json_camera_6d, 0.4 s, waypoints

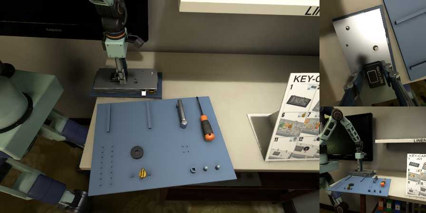R -148 -131 768, -2 60 80, -1 80 -60, 45. Base. Camera 613, 3 -59 -81
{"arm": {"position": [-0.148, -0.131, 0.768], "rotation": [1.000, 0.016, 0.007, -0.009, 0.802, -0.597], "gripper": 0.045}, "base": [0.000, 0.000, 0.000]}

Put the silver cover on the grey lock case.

{"arm": {"position": [-0.150, -0.131, 0.765], "rotation": [1.000, 0.019, 0.013, -0.008, 0.804, -0.595], "gripper": 0.036}, "base": [0.000, 0.000, 0.000]}
